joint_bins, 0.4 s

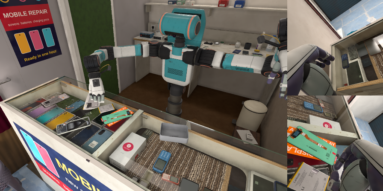R joints 91 50 -77 85 95 -72 -15, 602 -215 1019, -8 -9 -99, 65 75 -12, 0, tips 17 38 104, 19 57 104, 6 36 87, -8 31 78, -18 33 70. L joints 124 85 -75 97 79 -102 26, 420 520 1241, 0 0 -100, -94 -34 0, 93, tips 15 10 122, 21 -103 119, 4 -105 123, -13 -106 119, -28 -102 98. Torso joints 375. Camera 1127 380 1550, -72 -44 -54, -52 85 0

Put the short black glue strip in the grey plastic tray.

115 136 128 104 140 127 76 1 128 128 128 128 128 128 128 128 128 128 128 128 128 128 128 128 128 128 128 128 128 128 255 128 128 128 128 128 128 128 128 128 128 128 128 128 128 128 128
